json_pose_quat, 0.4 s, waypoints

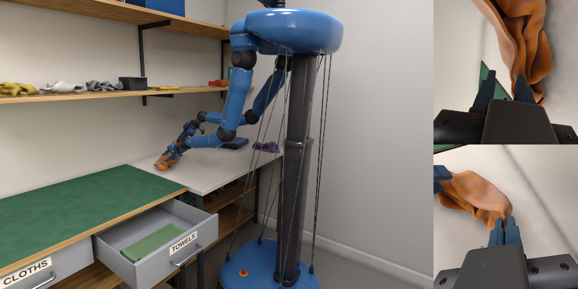R 679 48 972, 65 29 -70, 74 -43 51, 6. L 661 197 878, 84 5 -55, -55 -3 -84, 32. Base. Camera -585 1248 1383, 60 -76 -25, -78 -62 1
{"right": {"position": [0.679, 0.048, 0.972], "rotation": [0.073, 0.757, 0.528, 0.379], "gripper": 0.006}, "left": {"position": [0.661, 0.197, 0.878], "rotation": [0.347, -0.638, 0.605, -0.326], "gripper": 0.032}, "base": [0.000, 0.000, 0.000]}

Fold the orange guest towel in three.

{"right": {"position": [0.687, 0.052, 1.010], "rotation": [0.136, 0.706, 0.572, 0.396], "gripper": 0.007}}
